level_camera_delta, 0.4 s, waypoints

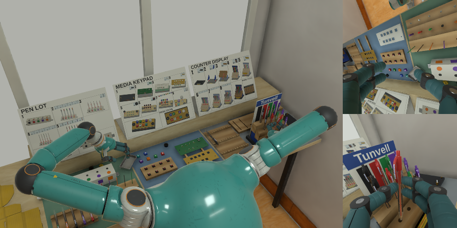R 545 1074 1237, 28 13 95, 92 23 -31, 5, tips 0 -12 145, 12 11 146, -12 10 146. L -223 1024 966, 44 86 23, -88 47 -7, 50, tips 0 34 145, 12 -33 147, -12 -32 146. Base. Camera 1259, 0 63 78, 100 0 0

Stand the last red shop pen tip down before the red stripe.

R505517526508490469495t500508497i500494498m500494498 L500500500500500500501t500500500i500501500m500500500 B500500500
